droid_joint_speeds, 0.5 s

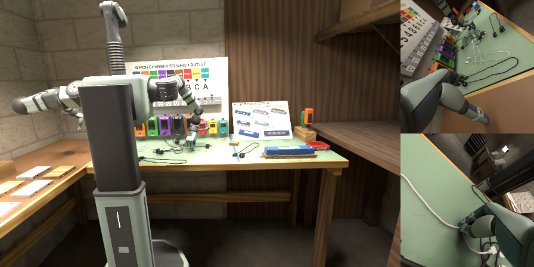R joints 100 -2 -32 92 -50 -42 -150, 338 -290 12, 0 0 -100, -93 37 0, 0, tips 13 36 105, 20 38 104, 5 38 105, -8 34 53. L joints 140 103 52 113 79 -24 -137, 333 382 173, 0 -1 -100, -43 90 -1, 81, tips 13 10 103, 18 -89 104, 3 -90 105, -11 -90 102. Torso joints 828. Base. Camera -905 -416 447, 97 6 -25, 4 -100 -5

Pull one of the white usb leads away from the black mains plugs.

[0.02, -0.01, -0.01, 0.02, -0.01, 0.00, -0.01, 1.00, 0.000, 0.000, 0.000, 0.000, 0.000, 0.000, 0.000, 0.000, 0.000, 0.000, 0.000, -0.005, 0.00, 0.00, 0.00, 0.00, 0.00, 0.00, 0.00, 0.00, 0.000, 0.000, 0.000, 0.000, 0.000, 0.000, 0.000, 0.000, 0.000, 0.000, 0.000, 0.000, 0.000, 0.000, 0.000, 0.000]
